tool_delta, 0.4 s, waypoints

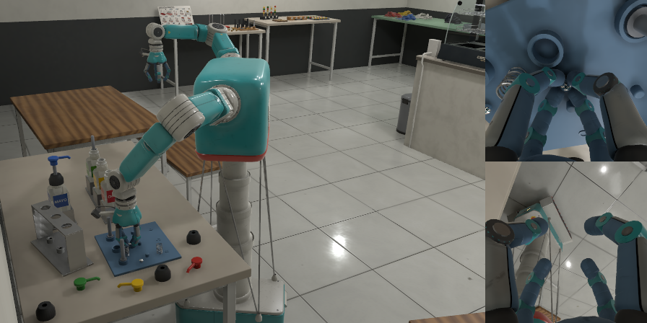R -378 528 2192, 1 100 0, 96 -1 28, 49, tips 0 -31 123, 31 0 123, 0 31 123, -31 0 123. L -324 804 1245, 0 100 -1, -83 1 56, 9, tips 0 11 124, 11 0 124, 0 -12 124, -11 0 124. Base. Camera 825, 1 39 92, 100 -2 0

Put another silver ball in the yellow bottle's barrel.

R500499500500501501499t500500500i499500500m500499500r501500500 L500500495500499499491t500490494i484500490m500516491r515500491 B500500501
